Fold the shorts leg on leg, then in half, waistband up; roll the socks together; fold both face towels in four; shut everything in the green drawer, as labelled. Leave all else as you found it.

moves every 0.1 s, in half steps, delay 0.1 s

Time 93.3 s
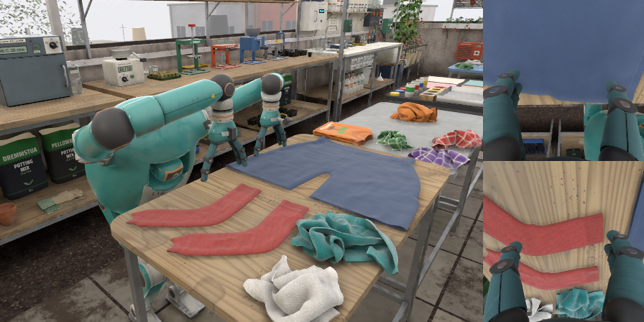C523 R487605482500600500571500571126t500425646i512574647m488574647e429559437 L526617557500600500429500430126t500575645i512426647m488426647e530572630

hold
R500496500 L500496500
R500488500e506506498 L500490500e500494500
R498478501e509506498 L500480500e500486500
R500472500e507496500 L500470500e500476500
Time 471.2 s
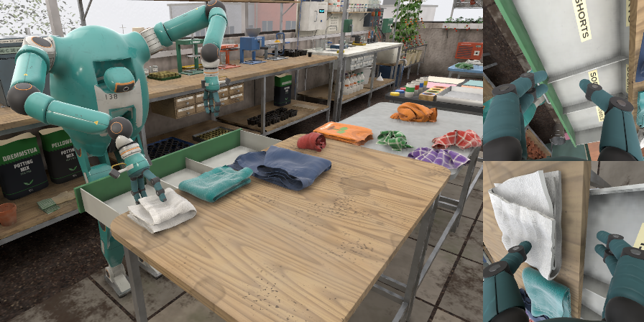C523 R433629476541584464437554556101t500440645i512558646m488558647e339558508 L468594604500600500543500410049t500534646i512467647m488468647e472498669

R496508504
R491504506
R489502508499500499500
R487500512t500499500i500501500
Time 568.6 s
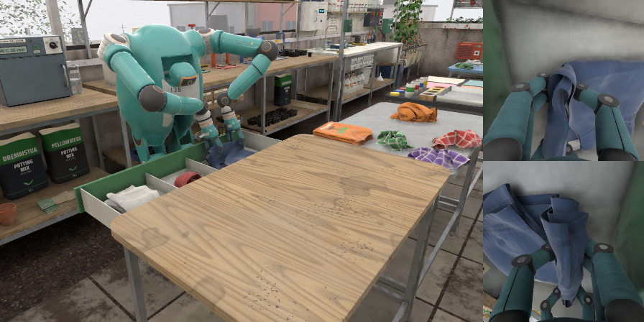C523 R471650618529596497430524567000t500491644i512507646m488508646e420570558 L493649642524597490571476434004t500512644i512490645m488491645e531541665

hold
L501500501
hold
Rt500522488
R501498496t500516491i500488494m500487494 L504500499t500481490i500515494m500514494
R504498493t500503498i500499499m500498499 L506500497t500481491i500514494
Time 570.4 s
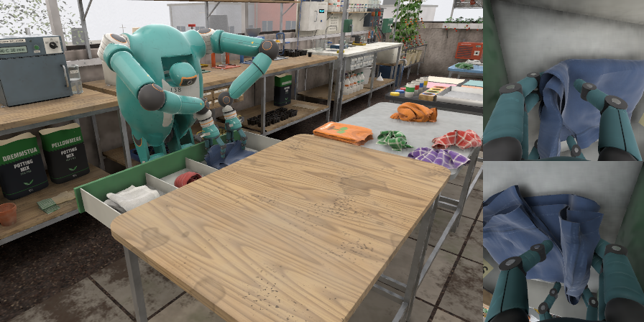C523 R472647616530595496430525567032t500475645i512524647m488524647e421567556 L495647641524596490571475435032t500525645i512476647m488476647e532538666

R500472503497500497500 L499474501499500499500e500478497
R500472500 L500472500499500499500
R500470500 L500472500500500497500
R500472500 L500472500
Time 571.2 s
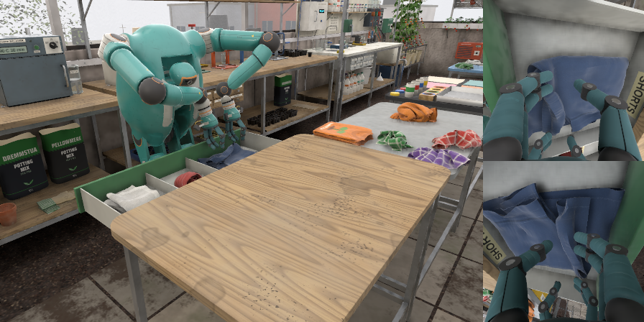C523 R472635617532595494431527567032t500475645i512524647m488524647e423561555 L494634642527596488571472435032t500525645i512476647m488476647e532529667

R491470508 L493468507e500474503
R491474508 L491470508e501478504
R494484506 L494482506
hold
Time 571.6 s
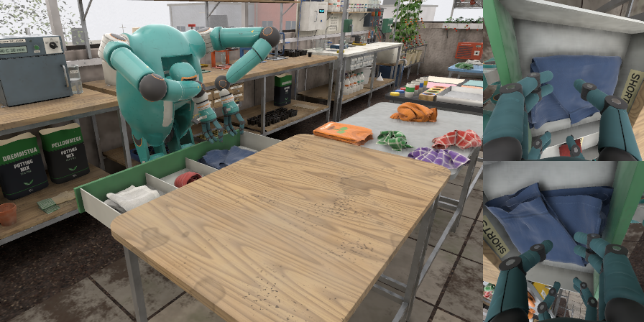C523 R470629618532595495431527567032t500475645i512524647m488524647e423559554 L492628643527596488571472435032t500525645i512476647m488476647e532525668

hold
hold
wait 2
R502500490 L504498499
R502498479 L510496496499500501500
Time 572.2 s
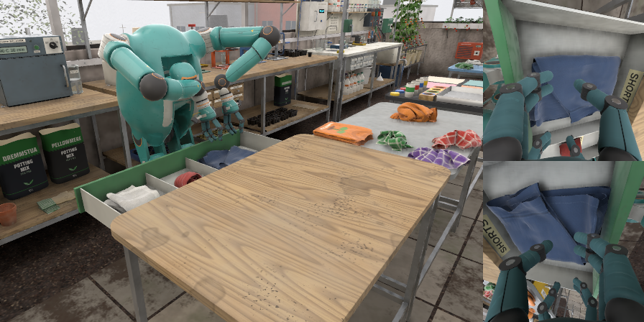C523 R470629618532595495431527567032t500475645i512524647m488524647e423558554 L492628643527596488571472435032t500525645i512476647m488476647e532525668

R502494467 L516492493
R500494460501500499500 L518492493
R499494450 L523490495499500501500
R496492442503500497500 L528488495
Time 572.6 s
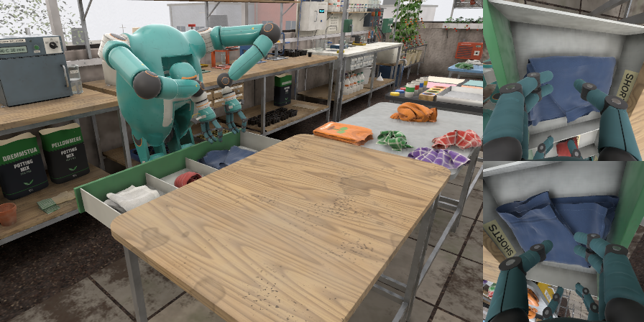C523 R470628609532594495431527567032t500475645i512524647m488524647e417555548 L496626642526596487571472435032t500525645i512476647m488476647e534521672

R491490436 L533486493499500501500
R482490431503500497500 L535486493497500503500
R475490426501502496500 L540484495497500503500e509484555
R468490428499502496500 L541482496497500503500
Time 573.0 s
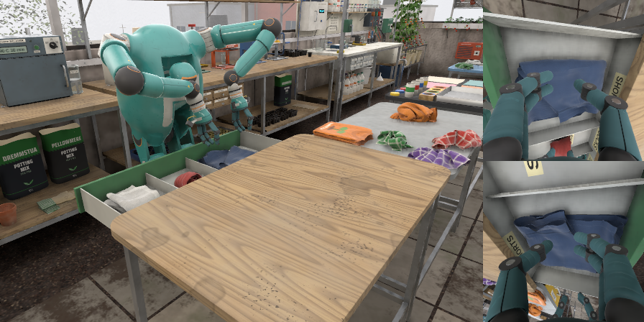C523 R467625594535594497432528568032t500475645i512524647m488524647e404549539 L504623640524596485571472436032t500525645i512476647m488476647e535516682

R465490430499500496500 L540482500496500501500
R464492432499500496500 L540482500496500501500e504486552
R464494440499502496500 L535486502e504498552
R467494449499502496500 L531488503497500500500
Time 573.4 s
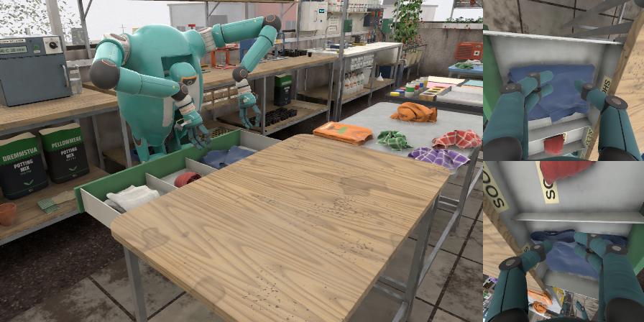C523 R459623580538592495434531568032t500475645i512524647m488524647e387543533 L512619640523596483572472436032t500525645i512476647m488476647e536514693

R469494457 L525488503497500500500
R472498466500500497500 L520490503
R479498473 L516494502499500501500
R483496480 L513496502
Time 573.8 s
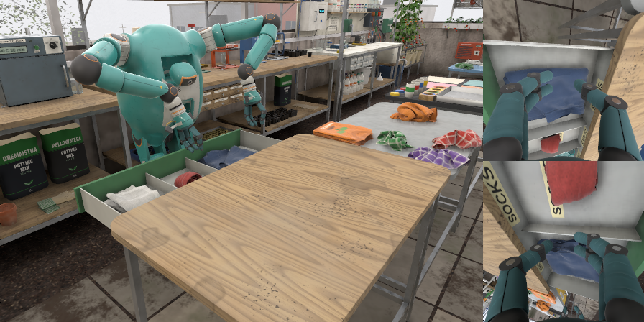C523 R453622572540591495435533568032t500475645i512524647m488524647e376539532 L517617640522596481572471437032t500525645i512476647m488476647e536512699

R490498490
hold
L500500500
hold
hold
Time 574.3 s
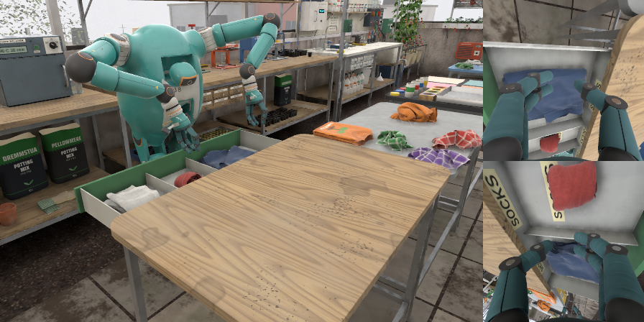C523 R452622570540591495434533568032t500475645i512524647m488524647e374539532 L518617640522596481572471437032t500525645i512476647m488476647e535511699

R497500497500504500500
R492500494500508500500i500501500m500501500
R489500491500510503500
R487500490500512503500t500499500
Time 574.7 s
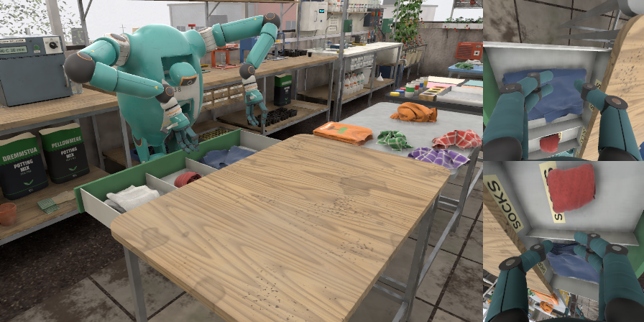C523 R450622569539592493438532571033t500475645i512525647m488524647e373539532 L518617640522596481572471437032t500525645i512476647m488476647e535511699

R486500489500512503500m500501500
R483500489501514504500t500498500i500501500m500501500
R483500489503516503500t500499500
R482502487501516504500t500498500i500502500m500502500
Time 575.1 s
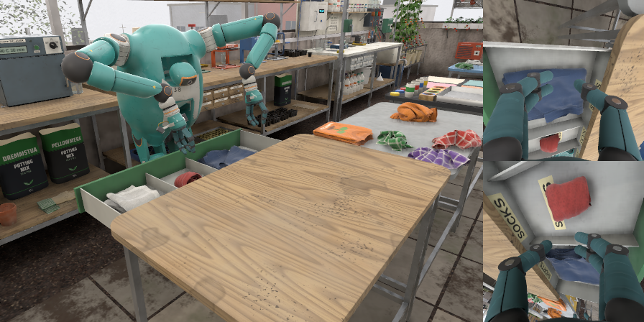C523 R447622567536593490445530578035t500473645i512525647m488525647e371538532 L518617640522596481572471437032t500525645i512476647m488476647e535511699

R478502486501518504500t500499500m500501500
R476502484503522506500t500498500i500502500m500502500
R473502481501526507500t500499500
R472502480501526507500t500498500i500502500m500502500
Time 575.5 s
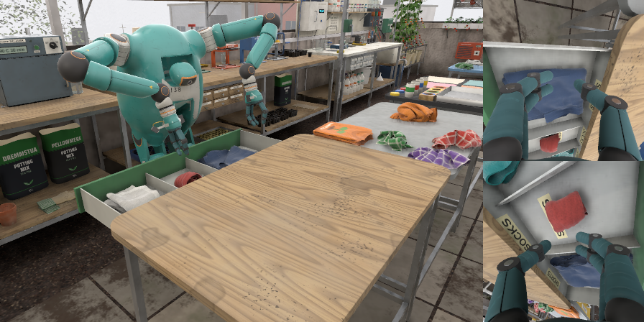C523 R441623563530594486457527586039t500472645i512527647m488527647e368538532 L518617640522596481572471437032t500525645i512476647m488476647e535511699

R469504480501528507500
R468504478503530509500t500498500i500502500m500502500
R466504477504532507500
R465506476503534509500t500498500i500503500m500503500
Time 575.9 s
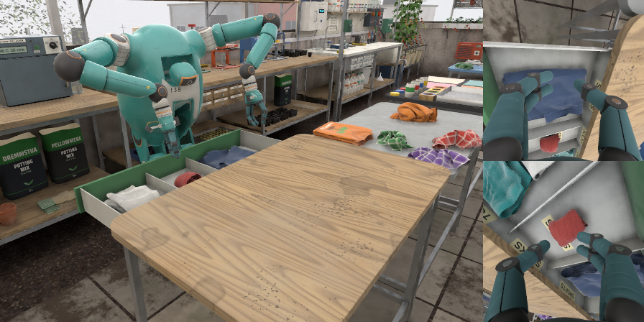C523 R434623558521596482476523594042t500470645i512529647m488529647e364537532 L518617640522596481572471437032t500525645i512476647m488476647e535511699

R463506477503536509500t500498500i500502500
R465506478503536509500t500497500i500503500m500503500
R465508478504536507500
R463510480506536506500t500497500i500502500m500502500
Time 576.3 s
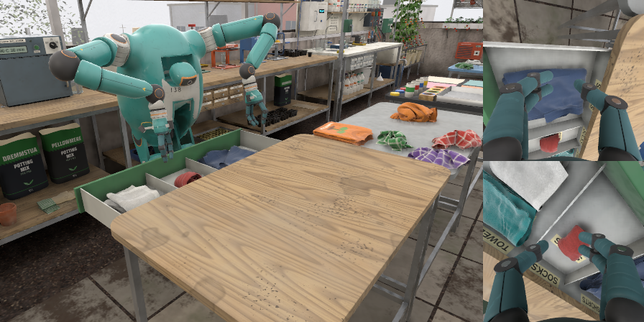C523 R426625553510598480502520598048t500467645i512532647m488532647e361537532 L518617640522596481572471437032t500525645i512476647m488476647e535511699

R463510480506534503500t500498500i500502500
R466512480506534503500t500498500i500502500m500502500
R469514483506532503500i500502500
R469514483504532501500t500498500i500502500m500503500
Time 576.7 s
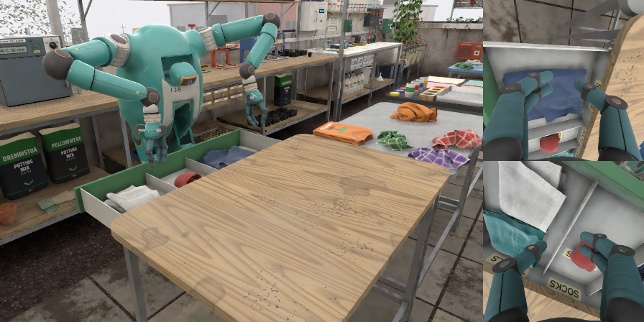C523 R418628549502598483526516595051t500465645i512534647m488533647e355536533 L518617640522596481572471437032t500525645i512476647m488476647e535511700

R470514484503530503500i500502500
R473514487504528504500t500498500i500502500
R477512488504526501500
R477512488504524501500t500498500i500502500m500502500
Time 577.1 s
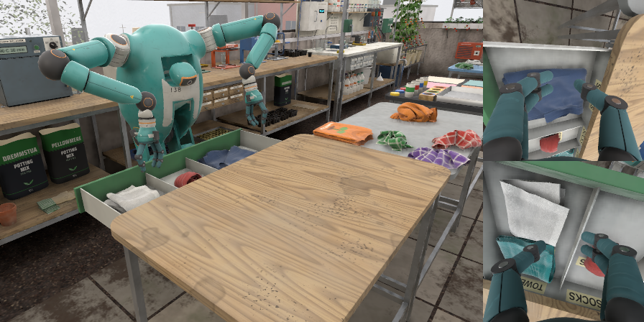C523 R412630546497599486546514587055t500463645i512535647m488535647e352536534 L518617640522596481572471437032t500525645i512476647m488476647e535511699

R480512491503520503500
R482512493503518503500
R485510493503516500500
R486508494503514500500t500499500i500501500m500501500
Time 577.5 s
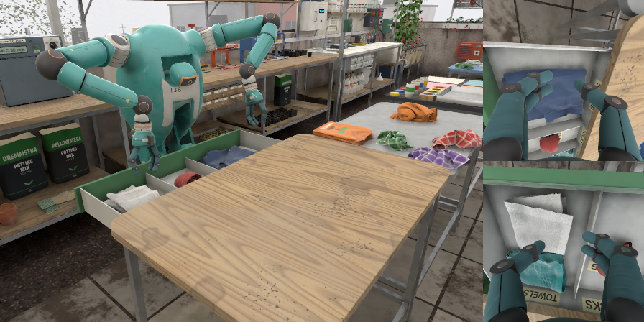C523 R408633544494599489558513580058t500462645i512537647m488537647e350537535 L518617640522596481572471437032t500525645i512476647m488476647e535511699

R489508494501512501500
R490508496501510501500t500499500i500501500
R492506497501510501500i500501500m500501500
R492504497501510501500e501494499
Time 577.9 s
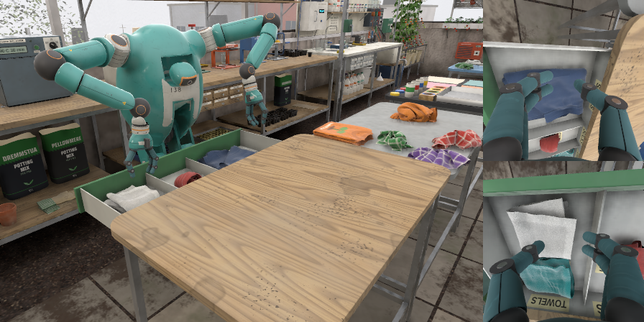C523 R405635543492599490565512575059t500461645i512537647m488537647e349537535 L518617640522596481572471437032t500525645i512476647m488476647e535511699

R494504497
hold
hold
hold
hold
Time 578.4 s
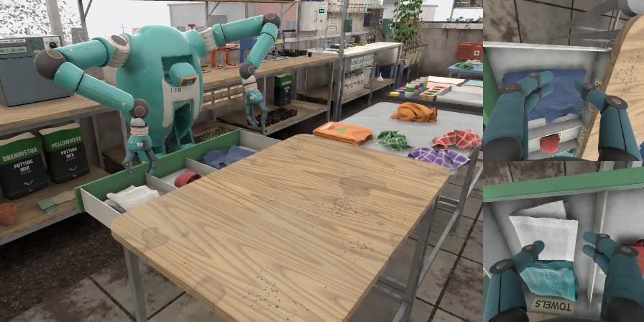C523 R404635543492599491567512574059t500461645i512538647m488538647e349536535 L518617640522596481572471437032t500525645i512476647m488476647e536511700

hold
R500500503
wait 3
R500508497t500498500i500502500m500502500
R499518496499502501500t500497500i500503500m500503500
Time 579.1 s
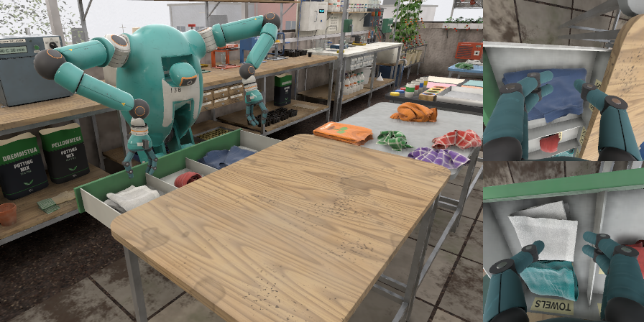C523 R404635543492599491567512574059t500461645i512538647m488538647e349537535 L518617640522596481572471437032t500525645i512476647m488476647e536511700

R500524494497502503500
R500522494497502503500t500497500i500503500m500503500
R499520496497502503500
R499522496497502503500t500497500i500503500m500503500
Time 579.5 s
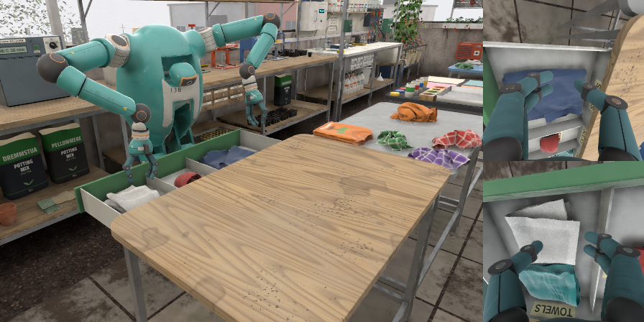C523 R404640542490599489567515572066t500458645i512541647m488541647e351540535 L518617640522596481572471437032t500525645i512476647m488476647e536511700

R499520496
R499518496499502501500t500497500i500503500m500503500
R500518497496502501500
R499518499t500498500i500503500m500502500
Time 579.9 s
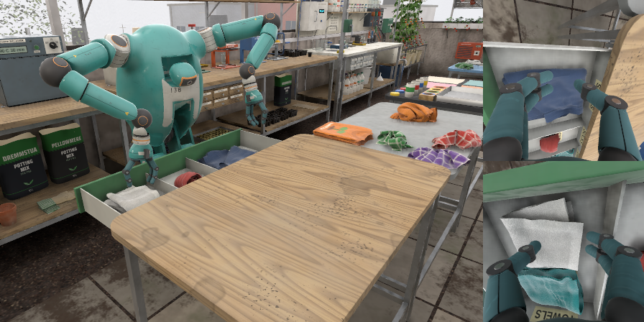C523 R404644541488599488568517571071t500455645i512543647m488543647e353543535 L518617640522596481572471437032t500525645i512476647m488476647e536511700

R497518497499502501500i500502500m500502500
R499518499
R499516499499500501500
R499514499
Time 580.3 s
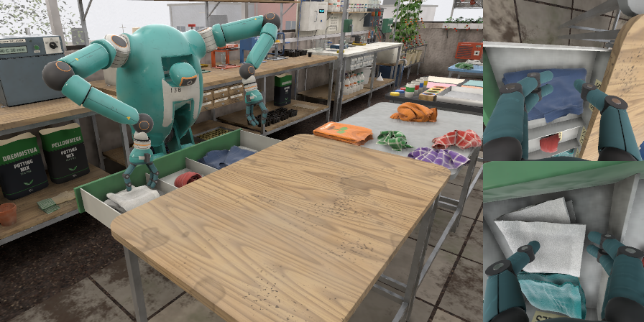C523 R404648541487598487569519570074t500454645i512545647m488545647e354546535 L518617640522596481572471437032t500525645i512476647m488476647e536511700

R497514497
R496514496
R493510493
R493506493
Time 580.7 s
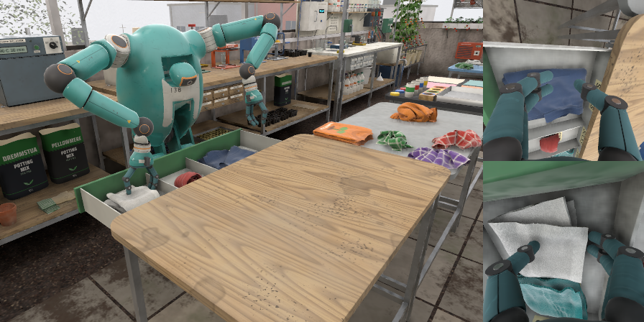C523 R403651540487598486568519570074t500454645i512545647m488545647e354547535 L518617640522596481572471437032t500525645i512476647m488476647e536511700

R492504491
R492502491
R494500494
hold
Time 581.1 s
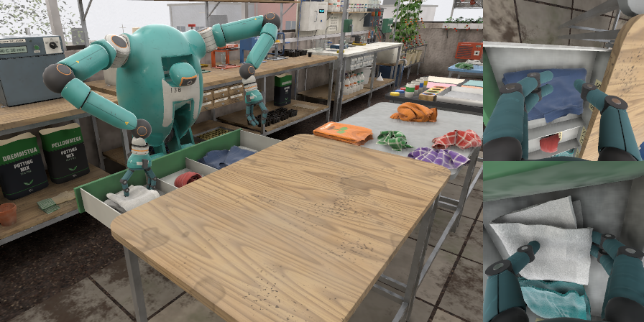C523 R401652538487598486569519570074t500454645i512545647m488545647e353547535 L518617640522596481572471437032t500525645i512476647m488476647e536511700

hold
R499496499504500496500t500501500i500499500
R497494497507500493500
R497494497509500492500t500506500i500496500m500496500
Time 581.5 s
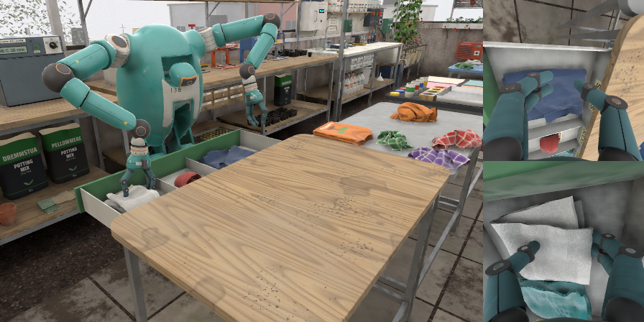C523 R401651538488599488569517571074t500454645i512545647m488546647e351545535 L518617640522596481572471437032t500525645i512476647m488476647e536511700

R497496497509500492500t500512499i500491499m500491499
R499496496507500493500t500521497i500484498m500483498
R497496497507500493500t500526494i500479497m500479497
R496494496506500494500t500494501i500502501m500501501
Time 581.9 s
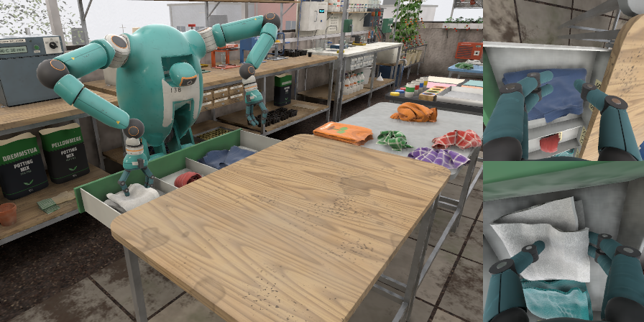C523 R401650538494600494570508571047t500470644i512534645m488534646e348543536 L518617640522596481572471437032t500525645i512476647m488476647e536511700

R497496497504500496500t500489503i500505502m500504502
R499496499
Rt500500501i500498500m500498500
R501498501499500501500
